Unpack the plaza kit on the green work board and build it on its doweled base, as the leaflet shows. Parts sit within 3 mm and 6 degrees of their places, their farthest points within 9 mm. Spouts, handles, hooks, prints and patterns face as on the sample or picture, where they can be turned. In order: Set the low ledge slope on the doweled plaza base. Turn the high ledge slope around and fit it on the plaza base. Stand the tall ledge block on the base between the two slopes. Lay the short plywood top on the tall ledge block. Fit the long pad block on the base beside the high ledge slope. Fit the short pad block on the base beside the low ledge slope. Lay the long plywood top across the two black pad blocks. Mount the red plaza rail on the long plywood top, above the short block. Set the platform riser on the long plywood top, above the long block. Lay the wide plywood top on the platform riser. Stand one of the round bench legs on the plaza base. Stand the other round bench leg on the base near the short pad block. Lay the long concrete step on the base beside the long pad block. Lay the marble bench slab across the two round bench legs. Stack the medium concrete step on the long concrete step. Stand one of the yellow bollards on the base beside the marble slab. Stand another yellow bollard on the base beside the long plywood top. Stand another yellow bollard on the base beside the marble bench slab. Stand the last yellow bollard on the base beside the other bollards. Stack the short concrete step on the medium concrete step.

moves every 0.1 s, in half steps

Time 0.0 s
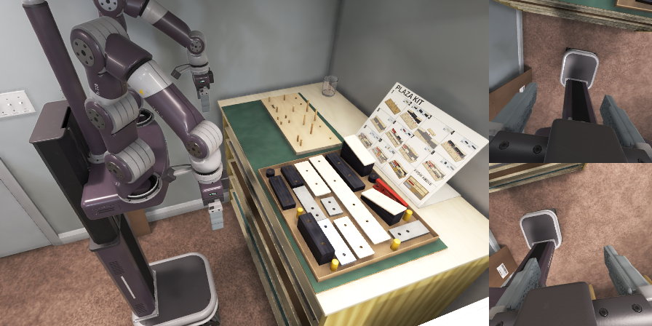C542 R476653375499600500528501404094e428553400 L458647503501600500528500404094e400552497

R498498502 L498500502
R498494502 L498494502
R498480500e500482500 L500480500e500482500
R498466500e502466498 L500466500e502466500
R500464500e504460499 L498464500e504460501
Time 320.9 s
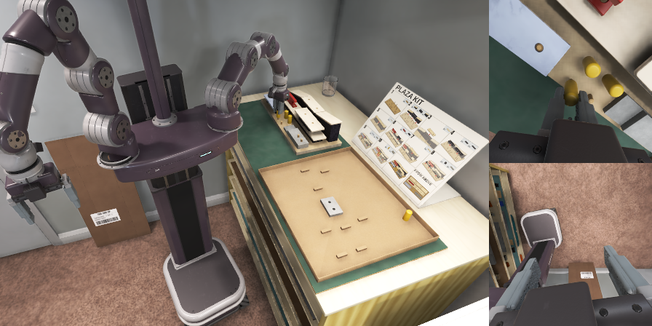C542 R378646371500600501412501452094e393546423 L540711588501600501572500431020e515606543

L501510496
L501512496
L499514496
L499516496
L499518496
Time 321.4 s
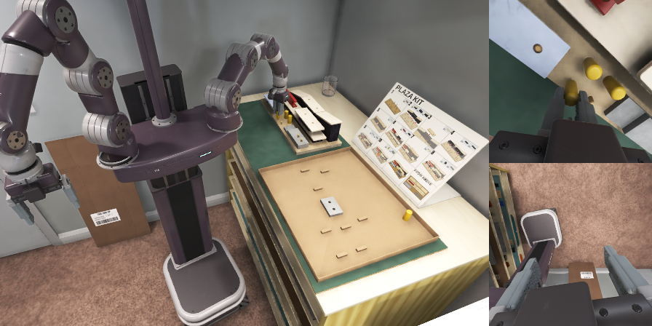C542 R378646370500600501412501452094e393546422 L540712588501600501572500431020e515608543

L501518496
L501520496
L501520496
L499518496
hold
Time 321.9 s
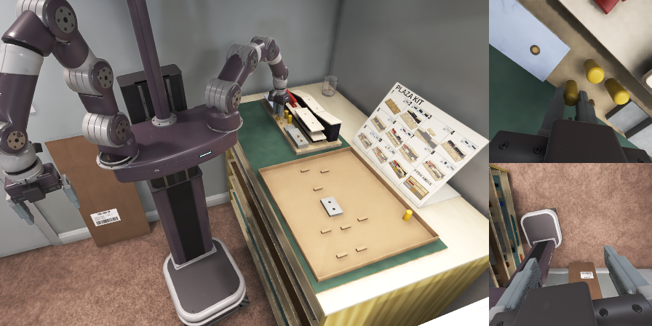C542 R378646370500600501412501452094e393546423 L540715588501600501572500431020e515610543

L499506496
L499502496
L499498496
hold
hold
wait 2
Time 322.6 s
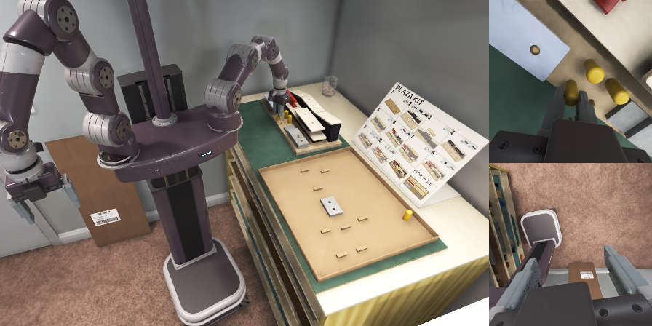C542 R378645371500600501412500452094e393546423 L540715588501600501572500431020e515610543

L499498496500500500510
L499498496500500500508
hold
hold
hold
hold
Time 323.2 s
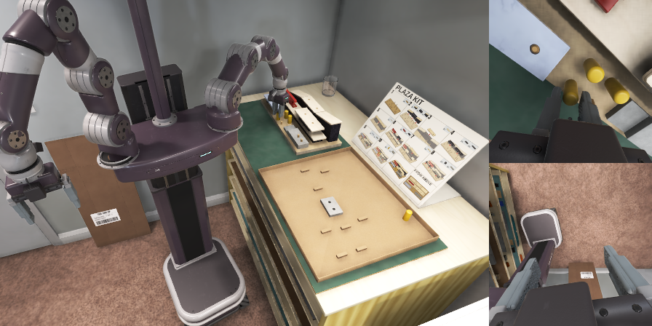C542 R378646371500600501412501452094e393546423 L540715588501600501572500431028e515610543

L500486498
L500472498
L500450498
L499438496
L499444496
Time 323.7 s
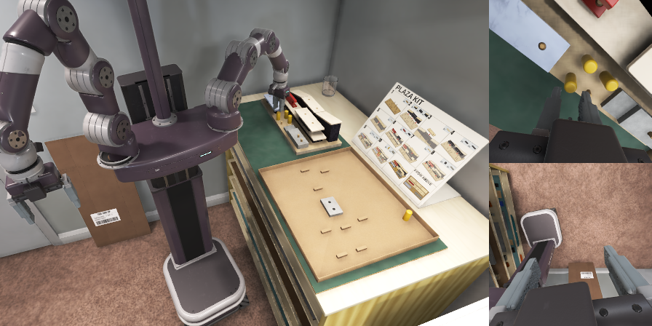C542 R378646371500600501412500452094e393546423 L540705588501600501572500431028e514603542

L499462496
L500480498
hold
hold
hold
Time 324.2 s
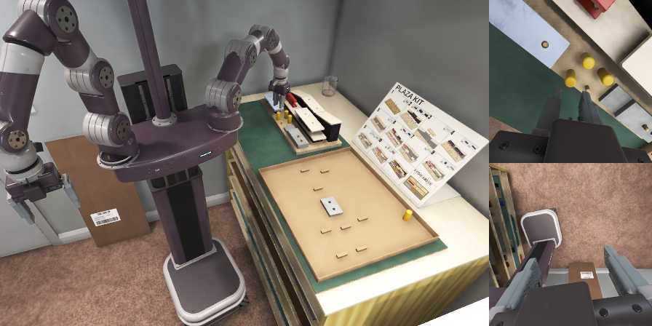C542 R378646371500600501412500452094e393546423 L540701588501600501572500431028e514599541

hold
B506500500
B518500500
B532500500
B544500500
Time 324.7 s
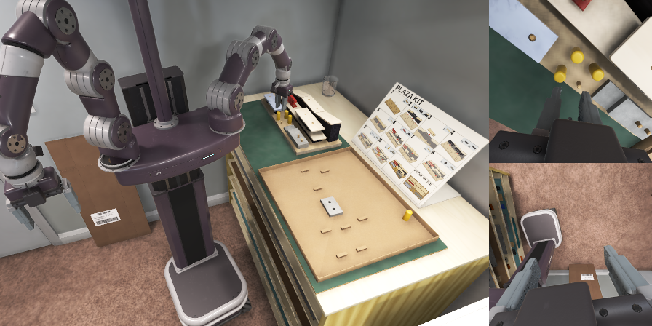C542 R382645364500600500412500452094e396546416 L544701581501600501572500431028e517599534

B553501500
B560501500
B564501499
B565500499
B563500500
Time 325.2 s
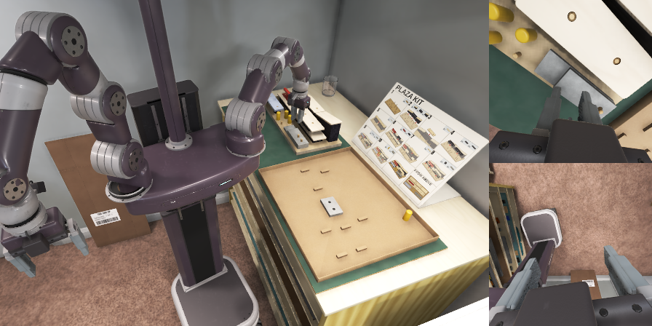C542 R398646334500600501412500452094e411546389 L561701551500600501572500431028e532599507

B558500500
B550501500
B540501500
B528500500
B514500500
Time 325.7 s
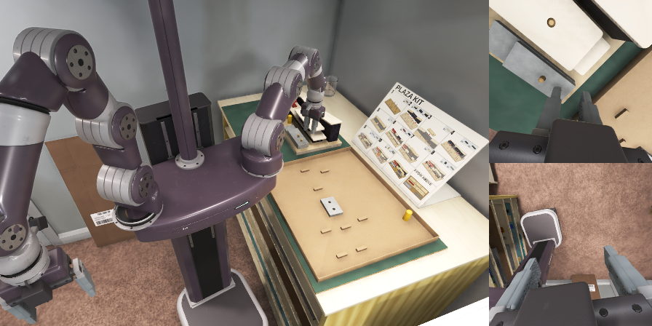C542 R409646314500600501412501452094e423546368 L571701532500600502572501431028e544599486

hold
hold
hold
hold
hold
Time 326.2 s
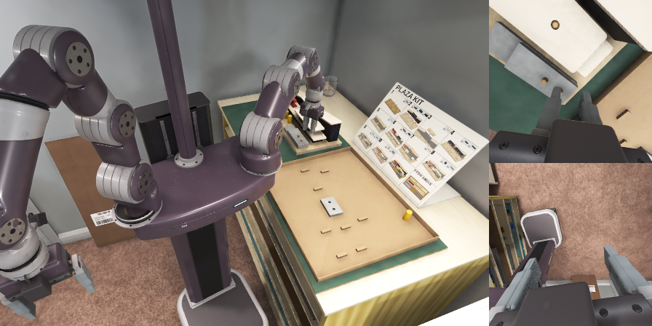C542 R408645316500600501412501452094e424546367 L571701533501600501572500431028e544599485

hold
L499498496
hold
hold
hold
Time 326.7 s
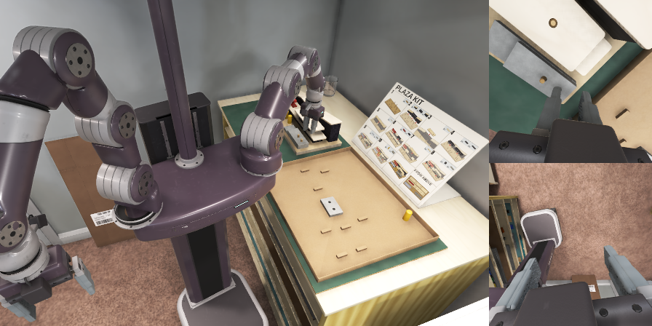C542 R409645315500600501412501452094e424546367 L571701532501600501572500431028e544599485

L506498487
L516500472500498500500
L531502450500496500500
L545504431500496500500
L555504416500496500500
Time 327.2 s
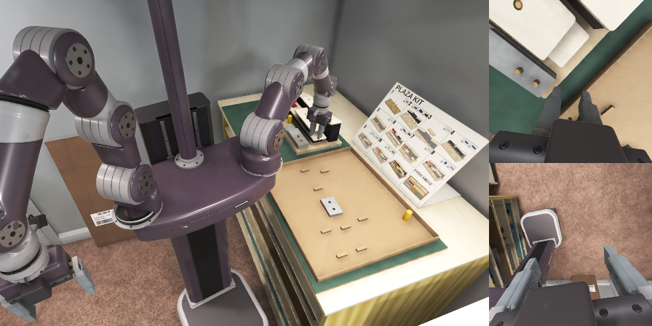C542 R409646315500600501412500452094e424546367 L578702521500600501574500433028e549597481

L560504409500494500500
L561506405500494500500
L561506405500494500500
L561506405498494500500
L563506405498494500500
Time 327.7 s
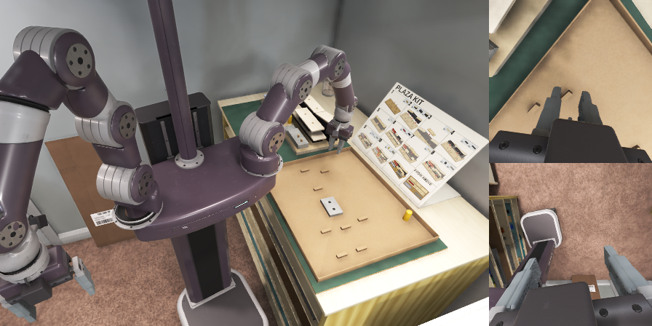C542 R409646315500600501412500452094e424546367 L595704497500600501578501437028e560594468

L563506405498494498500
L563506405500494498500
L563506405500494500500
L563506405498494500500
L563506407498492498500
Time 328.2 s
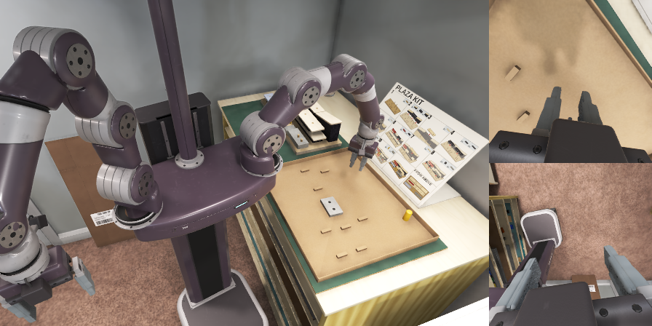C542 R409646315500600501412500452094e424546367 L612707472500600501581501442028e571595454

L561506407498494498500
L563506405498494500500
L563506405498494500500
L563506407500494498500
L563506407500494498500
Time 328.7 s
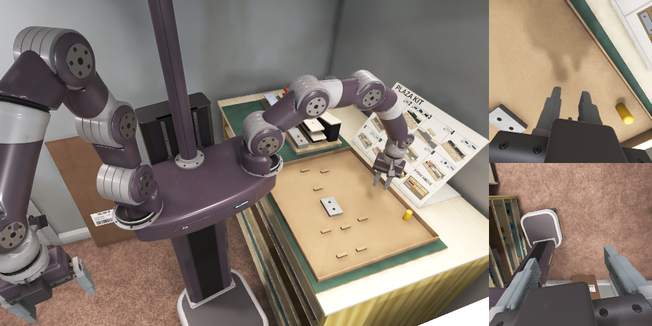C542 R409646315500600501412501452094e424546367 L628709447500600501585500447028e580601438

L563506407498494498500
L561506407498494498500
L558506415498494498500
L550506424500494500500
L538504444
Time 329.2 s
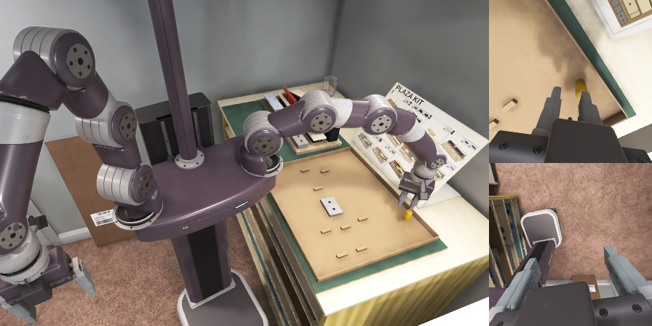C542 R409646315500600501412501452094e424546367 L643711425500600501587501451028e586612424

L523500467498498498500
L510498485
hold
hold
hold
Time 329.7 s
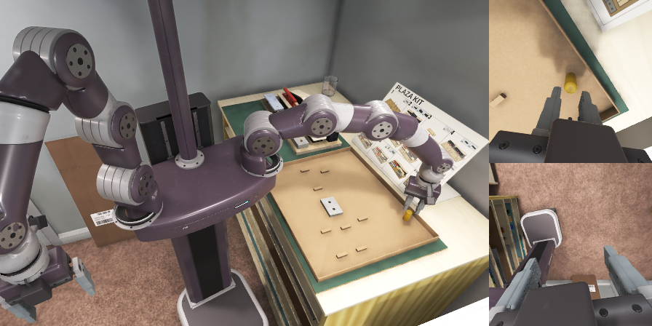C542 R409646315500600501412501452094e424546367 L645711422501600500588499452028e587615422

hold
hold
L498508502
L497520504
L497528504
L500526502
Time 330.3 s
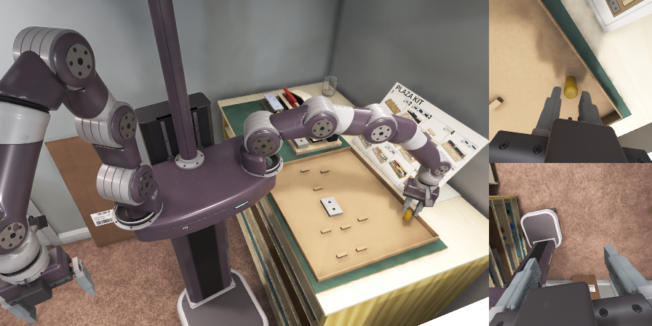C542 R409646315500600501412501452094e424546367 L645715422501600500588500452028e587619422

L500520500
L498512500
hold
hold
hold
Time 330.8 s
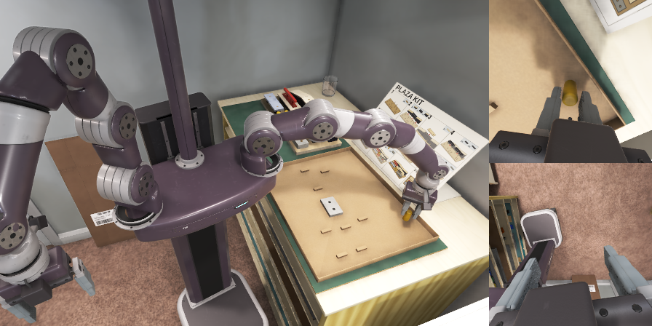C542 R409646315500600501412501452094e424546367 L646718422501600500588499452028e588622422

L496498499500500500472
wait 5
L498498502
L498496502
L498488502
L498474500
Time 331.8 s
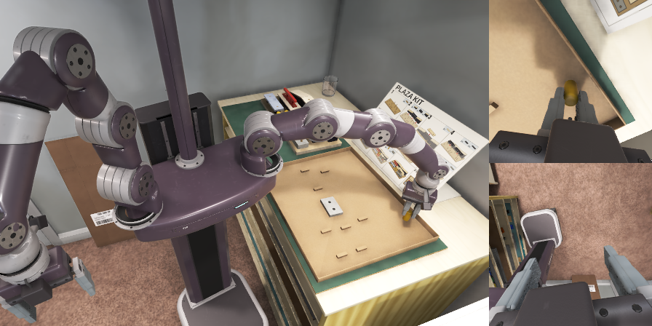C542 R409646315500600501412500452094e424546367 L645718422501600500588499452020e588621422

L498456500
L496444499
L496450499
L496466499
L498484500
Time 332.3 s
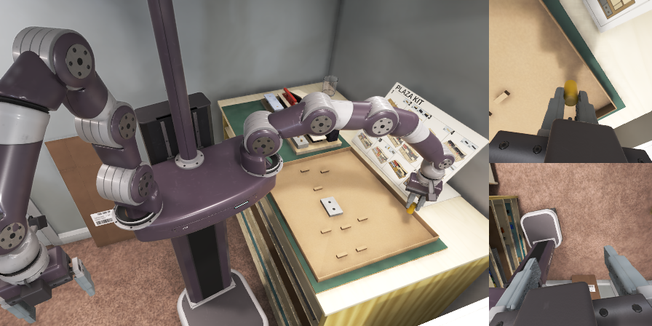C542 R409646315500600501412501453094e424546367 L645707422501600500588499452020e587612422

hold
hold
L498496502
hold
B493501500
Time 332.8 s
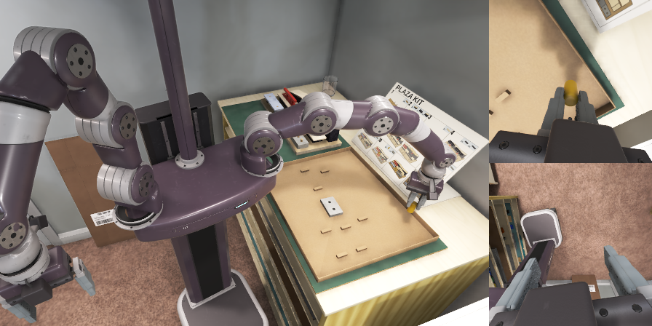C542 R409646315500600501412500452094e424546367 L645706422501600500588499452020e587612422

B481503500
B467506500
B456509500
L494496511 B446510500
B440511501
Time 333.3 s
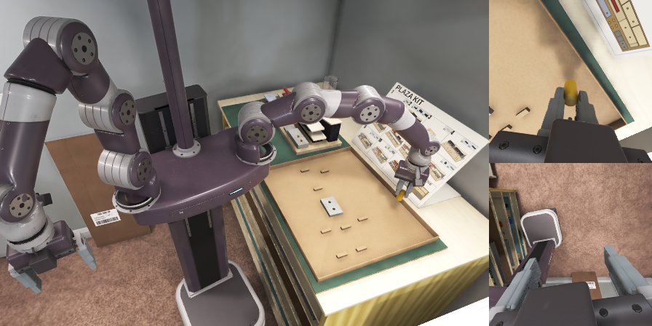C542 R403646332500600501412501453094e418546386 L640706440501600500588499452020e581611440

B437512501
B438512500
B441511500
B448509500
B457508500
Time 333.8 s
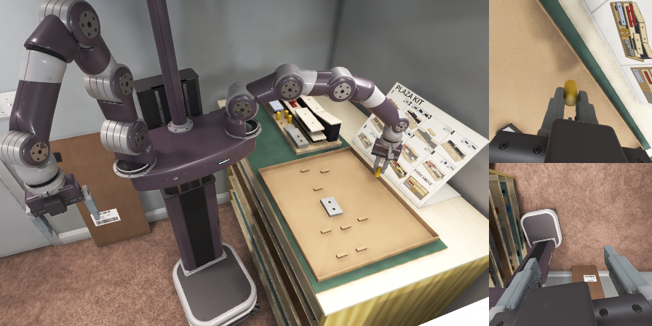C542 R395646361500600501412501452094e408546415 L631706469501600500588499452020e571612470

B469506500
B482503500
hold
hold
hold
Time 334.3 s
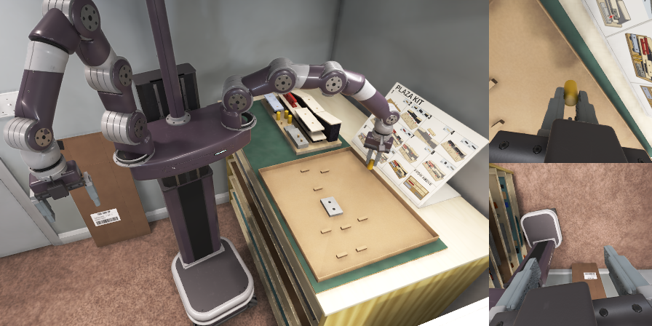C542 R391646371500600501412501452094e405546423 L627706479501600500588499452020e568612479

hold
hold
hold
hold
hold
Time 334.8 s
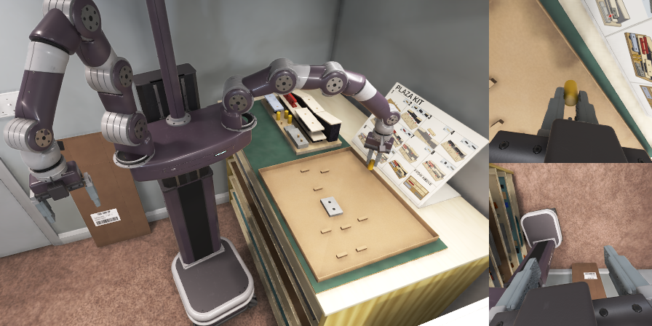C542 R391645372500600501412500452094e405546424 L627706479501600500588499452020e568612479

hold
hold
L489496511
L479492523500502500500
L462486543500504500500
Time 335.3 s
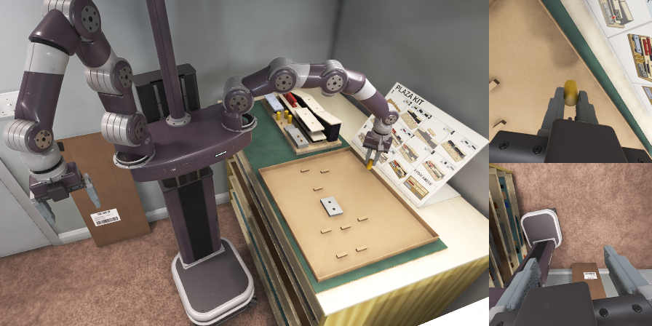C542 R391646371500600501412500452094e405546423 L625706481501600500587499452020e568609480

L446480561500504500500
L432476576500506500500
L425476581500506502500
L425476583500506502500
L424476585502506502500
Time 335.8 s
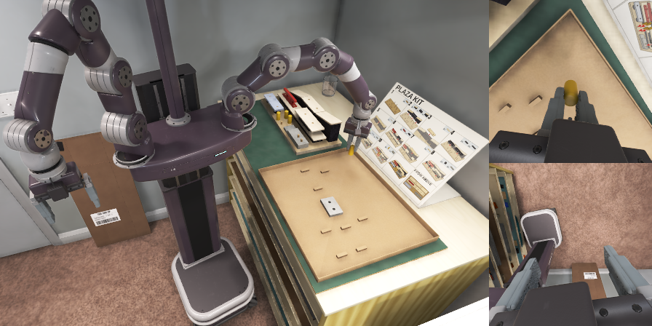C542 R391646371500600501412500452094e405546423 L609701500501600500585499447020e560595492

L424476585502508500500
L424476585502508500500
L424476585500506502500
L424476585500506502500
L426478585502506502500
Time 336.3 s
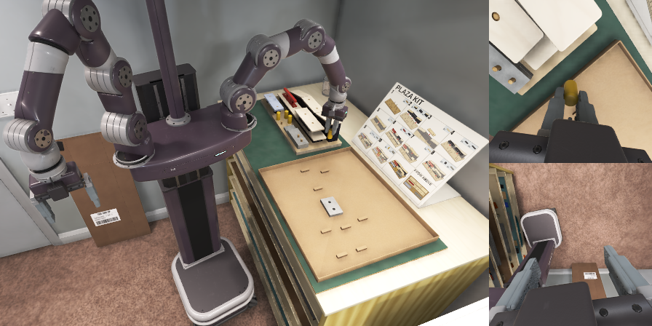C542 R391646371500600501412500452094e405546423 L592696520501600500582499443020e548585505

L427482583502506502500
L427488583502508502500
L427494583502508500500
L426498585502506500500
L424502585502506502500
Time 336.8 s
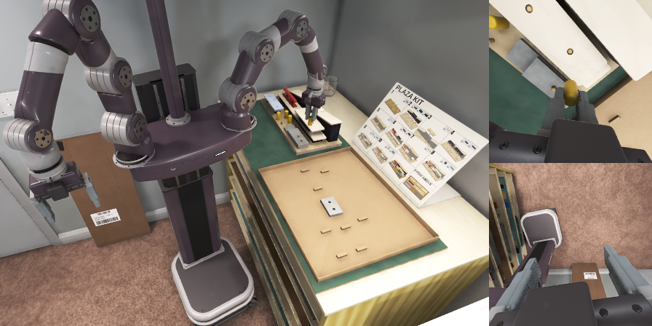C542 R391646371500600501412501452094e405546423 L571693545501600500578499437020e537581517

L424508585502506502500
L426516585502506500500
L429528583502506500500
L431536582502508502500
L436540574502506502500
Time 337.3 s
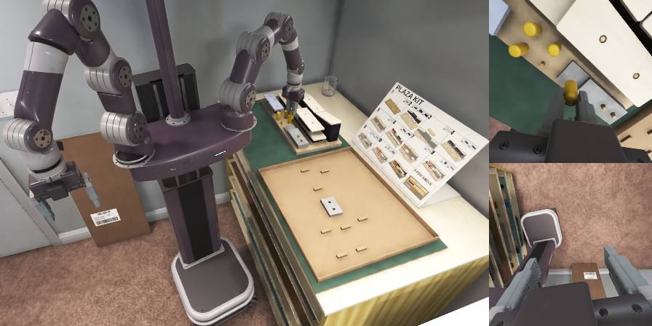C542 R391646371500600501412501452094e405546423 L552699567501600500574500433020e527587531

L445542563502504500500
L462536541502504500500
L479526521
L493514507
hold
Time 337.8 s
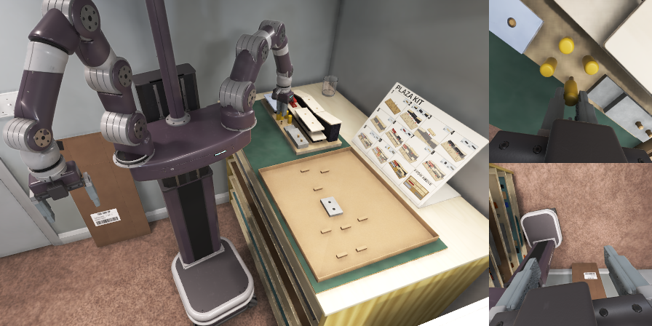C542 R391646372500600501412501452094e405546423 L543707577500600500572500431020e523595539

hold
hold
L498498498
L498502498
L501506496
L501508496
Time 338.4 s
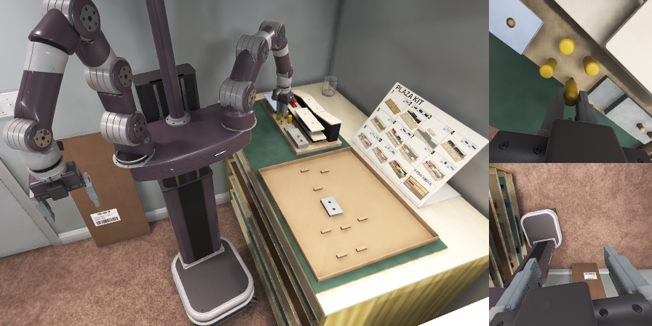C542 R391646372500600501412501452094e405546423 L544708577500600501572500431020e523596539

L501508496
L499508496
L499508496
L499508496
L500508498
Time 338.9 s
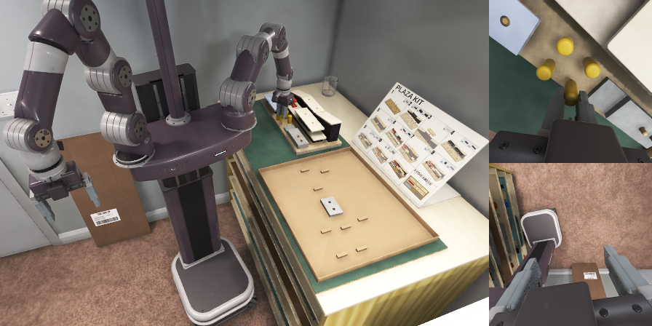C542 R391646371500600501412501452094e405546423 L544710577500600501572500431020e524597540

L500508498
L500510498
L498512498
L498514498
L500516498
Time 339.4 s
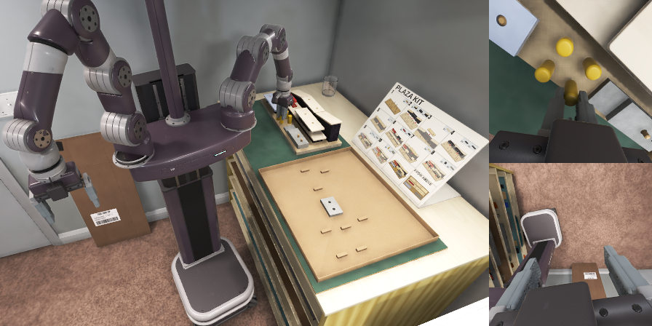C542 R390646371500600501412501452094e405546423 L544712577500600501572500431020e524599540

L500516498
L500516498
L498516498
L498516498
L500514498
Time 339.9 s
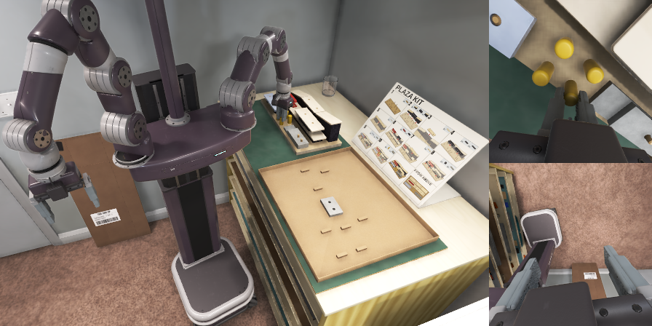C542 R390646371500600501412501452094e405546423 L544715577501600501572500431020e524601541

L500510498
L500506498
L500500498
hold
hold
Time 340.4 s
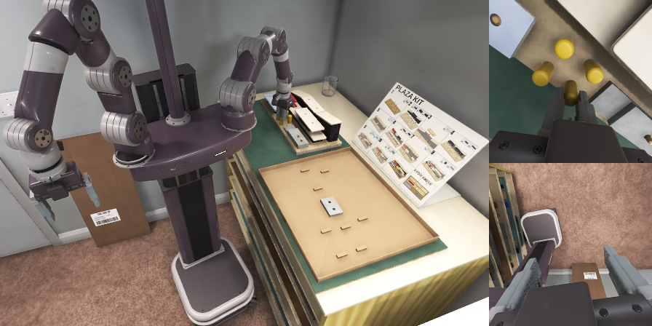C542 R391646372500600501412501452094e405546423 L544715577500600501572500431020e524601541

hold
L498498498500500500510
L498498498500500500508
hold
hold
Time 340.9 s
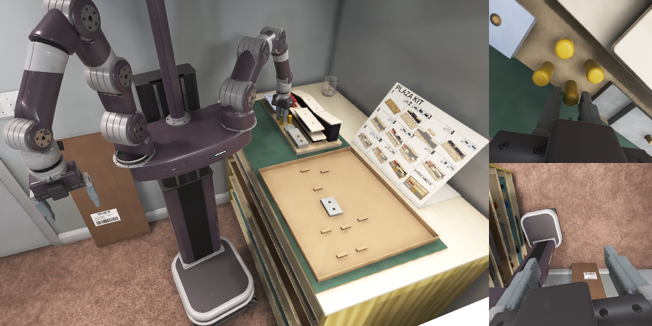C542 R391646372500600501412501452094e405546423 L544715577500600501572500431028e524601541

hold
L501498496
hold
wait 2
L498486498
L501472496
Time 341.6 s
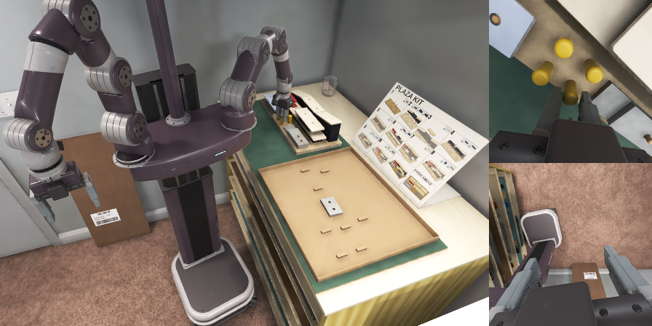C542 R391646372500600501412501452094e405546423 L544714577500600501572500431028e524600540

L504458488500502498500
L511456475500502498540
L525470451500506500540
L536490426500510500540
L544500407500512500525
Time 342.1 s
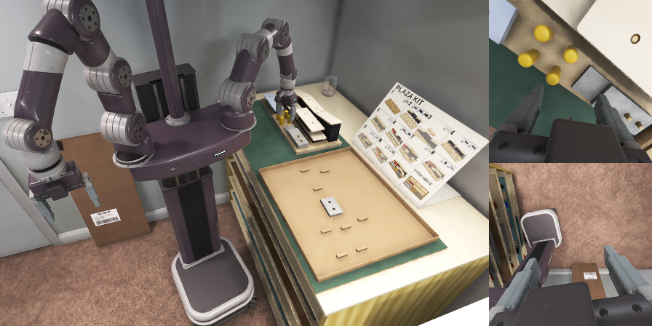C542 R390646372500600501412501452094e405546424 L548706568501600501569500428076e527591534

L549504400500510500500
L550504396498512500500
L548504393498512500500
L544504393498512500500
L542504393498514500500
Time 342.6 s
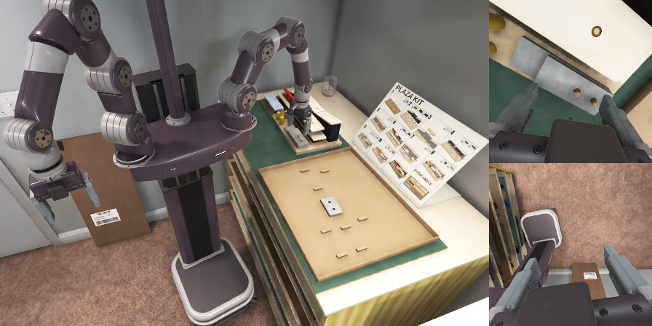C542 R391646371500600501412500452094e405546423 L561708541501600501561500421091e538588520

L540504392498514500500
L538504392498512498500
L538506392500512498500
L534508392500512500500
L527510389498514500500
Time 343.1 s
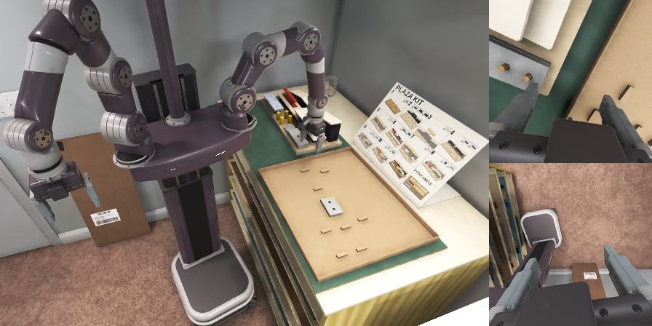C542 R391646371500600501412500452094e405546424 L571709513501600501551501414091e547587502

L521512388498514500500
L519512387498512498500
L519514387498512500500
L517514385498512500500
L515514385498512500500
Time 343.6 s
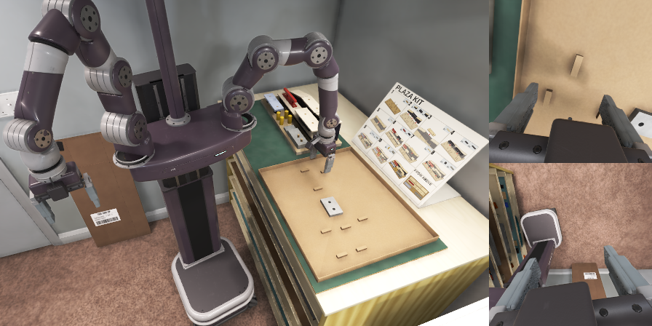C542 R391646371500600501412500452094e405546424 L576713483501600501541501409091e553590481

L513512387498512498500
L511512386498514500500
L509512386496514499500
L507514388496512499500
L506512396498510500500
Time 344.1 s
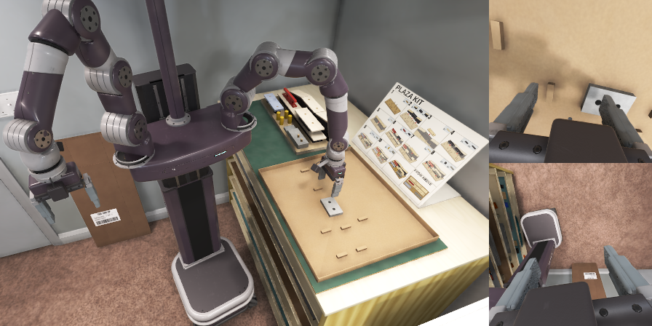C542 R391646371500600501412500452094e405546424 L579717453501600500531500405091e554595460

L504510406498510500500
L503506432498508500500
L501504458
L501500480498502498500
L499500496
